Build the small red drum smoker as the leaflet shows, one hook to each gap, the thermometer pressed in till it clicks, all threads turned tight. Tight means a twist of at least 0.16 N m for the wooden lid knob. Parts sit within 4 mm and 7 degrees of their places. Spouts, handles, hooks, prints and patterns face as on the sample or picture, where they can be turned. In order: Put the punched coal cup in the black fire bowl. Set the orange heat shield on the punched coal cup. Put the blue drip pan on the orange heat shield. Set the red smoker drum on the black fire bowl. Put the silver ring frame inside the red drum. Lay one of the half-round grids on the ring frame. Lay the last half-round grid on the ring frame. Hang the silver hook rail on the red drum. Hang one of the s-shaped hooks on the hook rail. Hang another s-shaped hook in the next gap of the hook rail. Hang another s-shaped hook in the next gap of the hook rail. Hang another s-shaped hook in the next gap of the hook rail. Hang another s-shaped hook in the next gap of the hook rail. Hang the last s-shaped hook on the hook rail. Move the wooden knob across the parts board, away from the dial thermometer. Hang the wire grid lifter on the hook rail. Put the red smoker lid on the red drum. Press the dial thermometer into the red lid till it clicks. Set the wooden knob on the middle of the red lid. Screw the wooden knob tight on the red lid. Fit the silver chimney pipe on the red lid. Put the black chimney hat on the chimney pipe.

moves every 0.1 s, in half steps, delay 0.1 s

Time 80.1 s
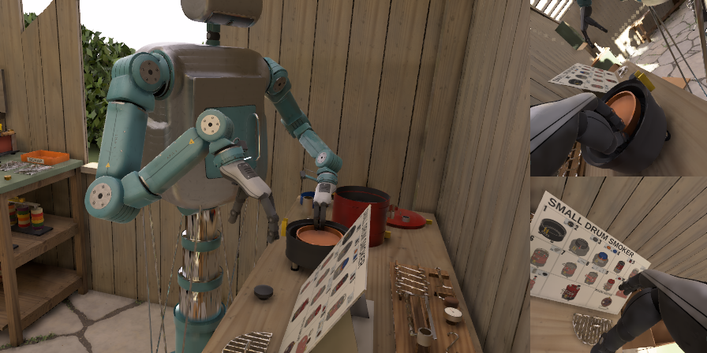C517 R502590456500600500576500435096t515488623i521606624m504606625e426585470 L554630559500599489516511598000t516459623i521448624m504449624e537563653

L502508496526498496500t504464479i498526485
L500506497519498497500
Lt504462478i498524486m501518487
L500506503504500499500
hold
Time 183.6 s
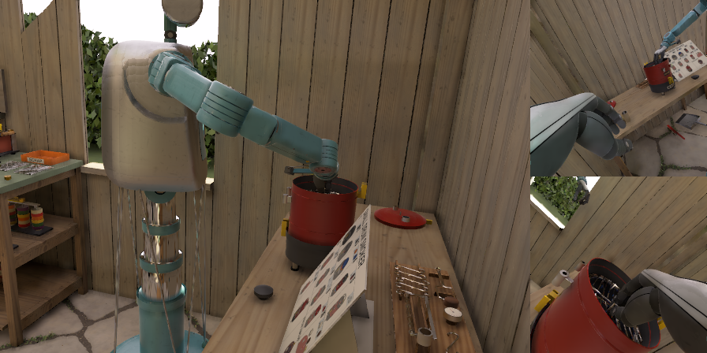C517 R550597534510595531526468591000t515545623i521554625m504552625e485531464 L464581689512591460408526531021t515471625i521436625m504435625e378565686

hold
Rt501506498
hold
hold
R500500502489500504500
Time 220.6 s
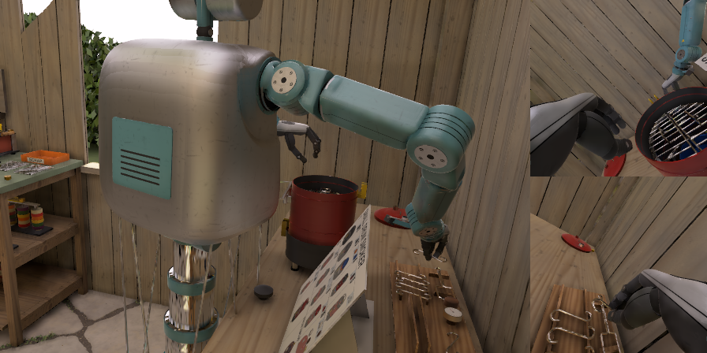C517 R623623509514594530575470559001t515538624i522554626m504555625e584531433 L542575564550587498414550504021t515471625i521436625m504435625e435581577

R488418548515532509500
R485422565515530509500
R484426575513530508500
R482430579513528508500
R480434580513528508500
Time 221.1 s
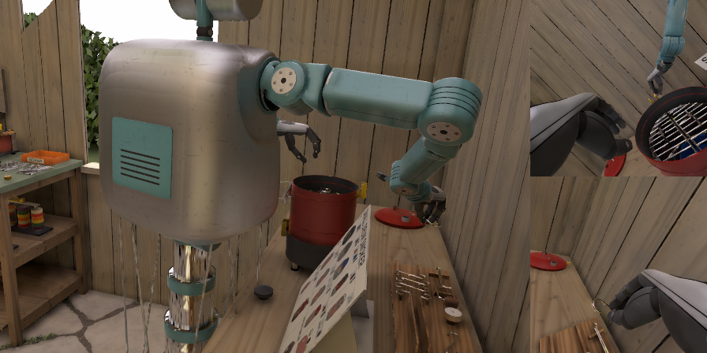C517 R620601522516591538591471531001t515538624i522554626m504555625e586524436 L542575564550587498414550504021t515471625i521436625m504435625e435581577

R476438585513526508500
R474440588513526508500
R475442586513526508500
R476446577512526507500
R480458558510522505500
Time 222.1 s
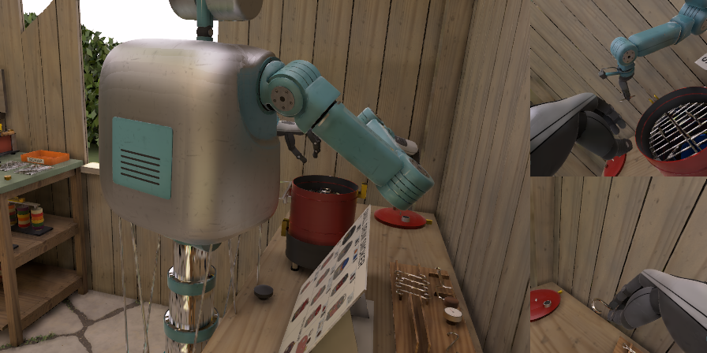C517 R610578553522586546598479492001t515538624i522554626m504555625e581563463 L542575564550587498414550504021t515471625i521436625m504435625e435581577

hold
B500502498
B501507491
B502514482
B504521472
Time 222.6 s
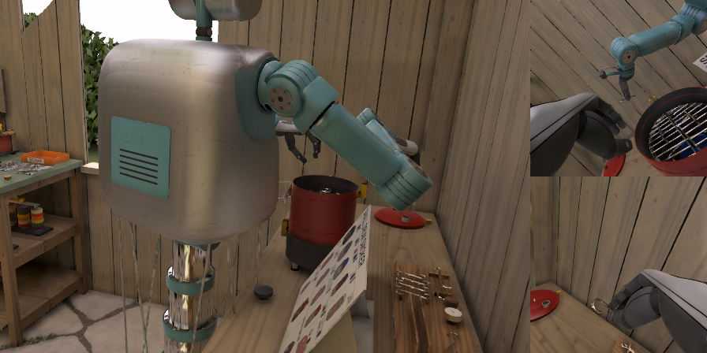C517 R610578552523586546597479490001t515538624i522554626m504555625e580563463 L542575564550587497414550505021t515471625i521436625m504435625e435581579

B506528463
B507535455
B508541447
B510546440
B511550435
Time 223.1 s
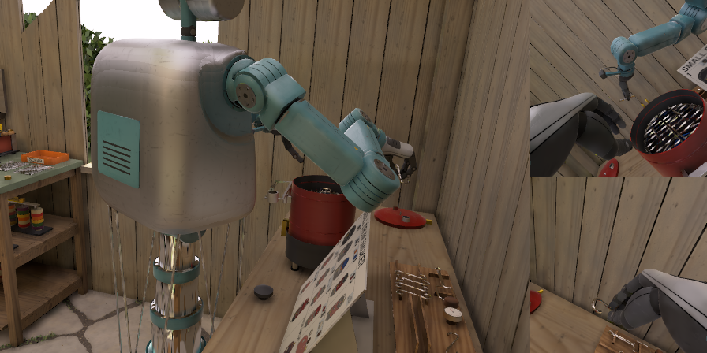C517 R604578540530586541594479474001t515538624i522554626m504555625e561563458 L539575564549587489416550520021t515471625i521436625m504435625e436581594

B512554430
B513557426
B514559423
B515560421
B515560420
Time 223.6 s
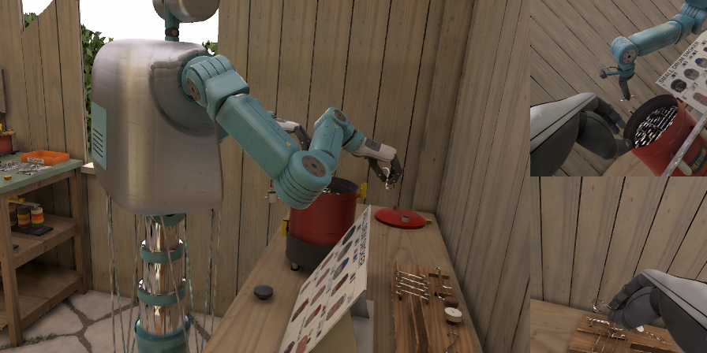C517 R592578526539586532585479452001t515538624i522554626m504555625e527563457 L534575565544587477423550540021t515471625i521436625m504435625e443581622

B514559421
B514558423
B513556427
B512553431
B511549436
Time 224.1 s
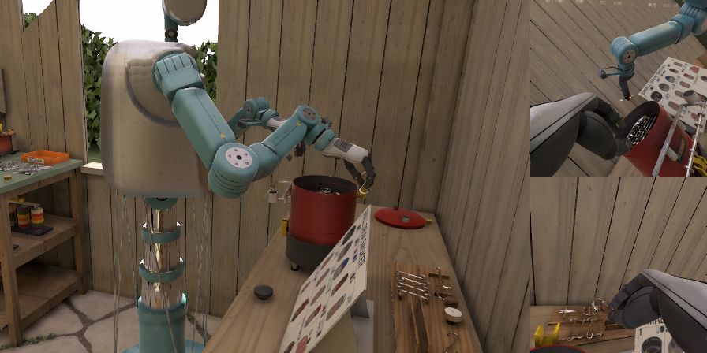C517 R572578512548586518565479427001t515538624i522554626m504555625e491563466 L530575568534587464440550562021t515471625i521436625m504435625e460581649

B510545441
B508539448
B507533456
B505527465
Rt501504499 B504520474
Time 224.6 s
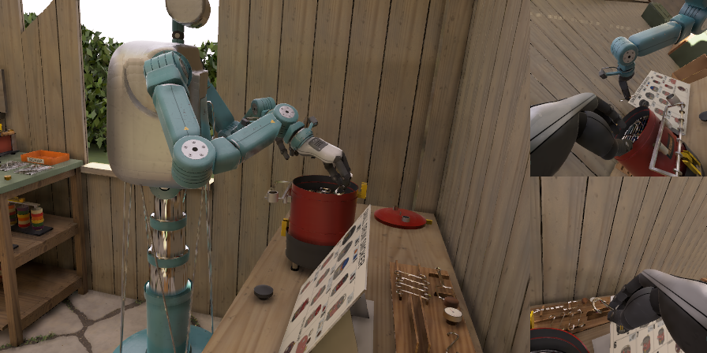C517 R557578507550586508549479415001t515538624i522554626m504555625e467563479 L527575570526587457454550573021t515471625i521436625m504435625e477581664

B502513483
B501506492
hold
hold
hold
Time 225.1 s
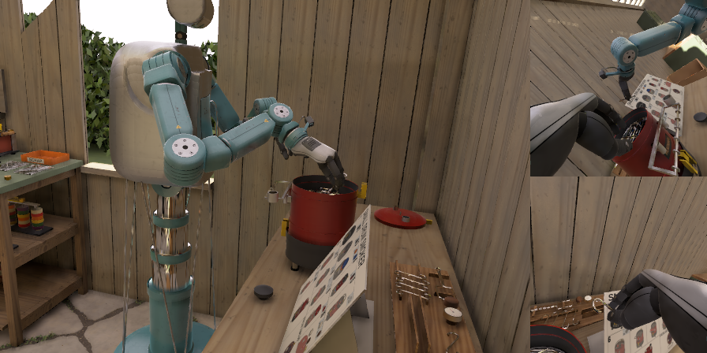C517 R554578506551586506545479413001t515538624i522554626m504555625e462563484 L527575570525587456457550575021t515471625i521436625m504435625e482581668

hold
R496494502508498504500
R490490500516498508500
R484486498524496510500
R478486498530494514500
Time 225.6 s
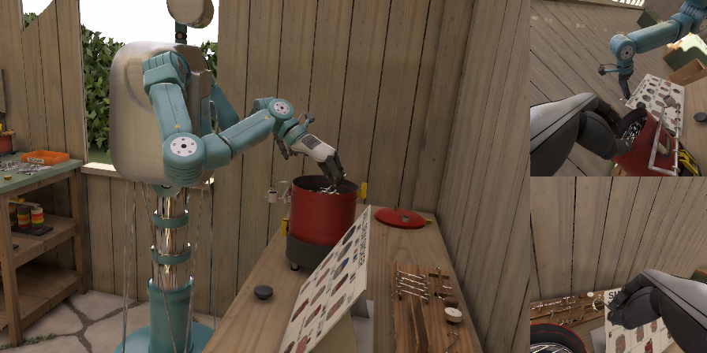C517 R553577507547587513546488412001t515538624i522554626m504555625e461562483 L527575570525587456457550575021t515471625i521436625m504435625e481581668

R474486498534494513500
R470488496536494513500
R466494493538494511500
R462502491538496509500
R456512491538496505500
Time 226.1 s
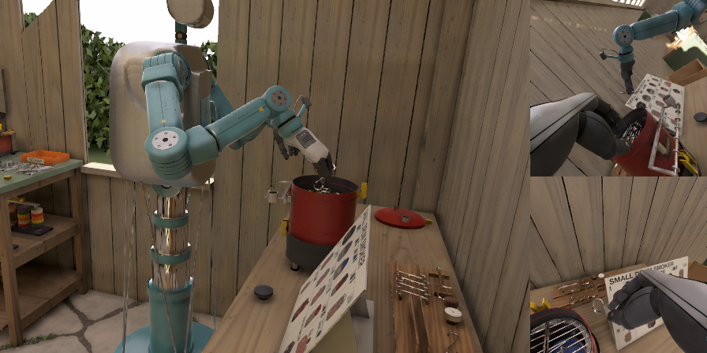C517 R544574507537582543551521417001t515538624i522554626m504555625e455559478 L527575570524587456457550575021t515471625i521436625m504435625e482581668

R452518489538496503500
R446530487538496499500
R440540487538496495500
R434556487538496489500
R432568487536496485500
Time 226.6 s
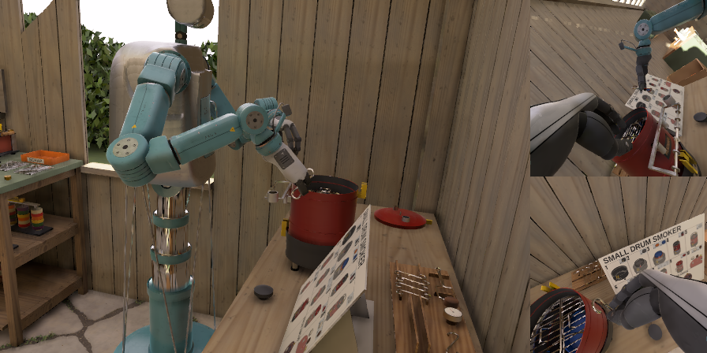C517 R530580505535562570554548431001t515538624i522554626m504555625e434564479 L527575570524587456457550575021t515471625i521436625m504435625e482581668

R432582493530496480500
R432590499526494474500
R436598507522492470500
R444600513517492468500
R452598521511490468500
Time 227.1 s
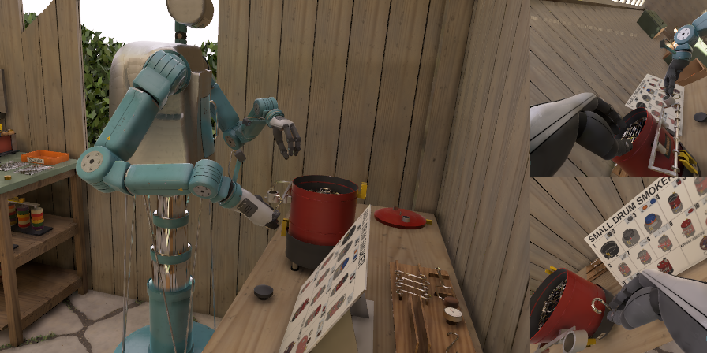C517 R513602505541533585569550447001t515538624i522554626m504555625e409576500 L527575570524587456457550575021t515471625i521436625m504435625e482581668

R460588525507490468500
R472568522504490474500
R482546516502492482500
R492524508
hold
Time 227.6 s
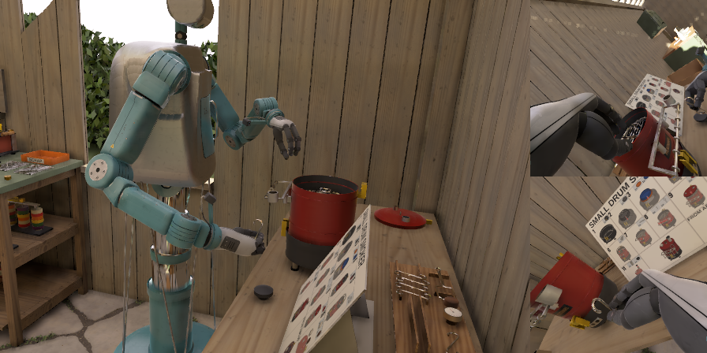C517 R505620510540519590582535455001t515538624i522554626m504555625e407584516 L527575570525587456457550575021t515471625i521436625m504435625e482581668

hold
hold
hold
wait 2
R502498522502502500500
R507494548504502502500
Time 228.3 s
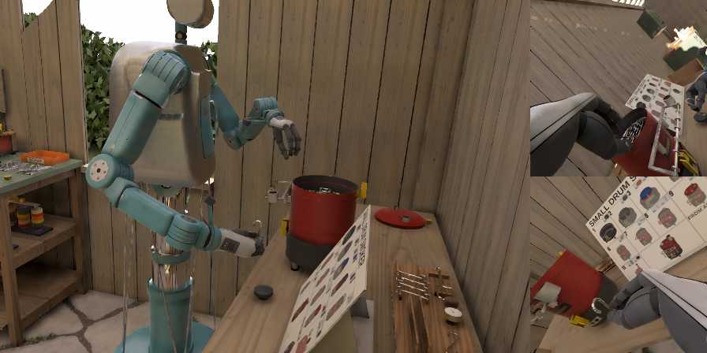C517 R505620510540519590582535456001t515538624i522554626m504555625e408584516 L527575570525587456457550575021t515471625i521436625m504435625e481581668

R511492576506504504500e478498526
R513490590508504506500e472492518
R511492582508504504500e476490508
R509492566508502502500e482490498
R507494556506502504500
